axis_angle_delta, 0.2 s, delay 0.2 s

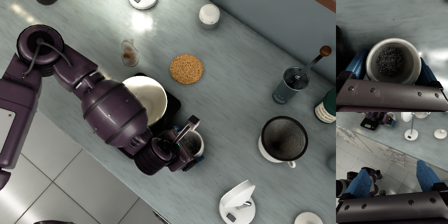R 567 -95 317, 10 79 -60, 99 -15 -3, 94. L 624 384 35, 54 27 -80, 45 -89 0, 88. Camera 543 168 996, 4 31 -95, 99 -10 1

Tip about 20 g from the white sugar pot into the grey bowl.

right position: 0.0 0.0 0.0
left position: -0.4 0.3 6.4; rotation: -0.97 0.24 0.09 5.7; gripper: 7.8
